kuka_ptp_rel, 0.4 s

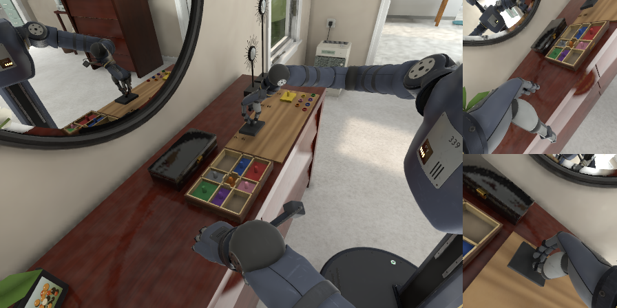R joints 40 60 -33 104 45 -79 46, 567 -389 882, -2 2 -100, 95 -30 -2, 6, tips 15 36 124, 24 57 125, 6 57 126, -10 43 56, -22 42 51. L joints 101 63 -101 109 -90 51 -173, 539 225 951, 0 0 -100, -77 64 0, 96, tips 15 12 123, 21 -106 124, 4 -106 125, -13 -107 122, -28 -104 102. Torso joints 628. Base. Camera 442 475 1461, 19 -73 -65, -98 -18 -9

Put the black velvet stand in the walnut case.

R: PTP_REL {A1 7.34, A2 -14.06, A3 -5.82, A4 -4.00, A5 -8.40, A6 -6.98, A7 4.14}
R: GRIP(0.0)
